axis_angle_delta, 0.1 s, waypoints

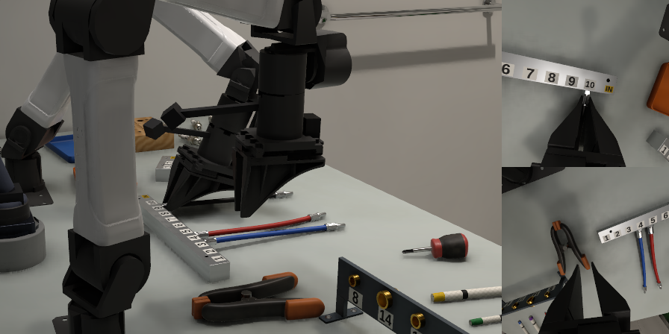R 266 -210 919, -2 0 -100, 8 100 0, 21. L 259 91 821, -38 6 -92, -10 99 11, 10. Camera -97 -1124 1278, 36 88 -30, 93 -37 2

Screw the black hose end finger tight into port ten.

right position: 0.0 0.0 0.0; rotation: -0.03 0.54 0.84 0.8; gripper: 2.1
left position: 0.0 0.3 -0.1; rotation: -1.00 -0.07 0.02 26.4; gripper: 0.0
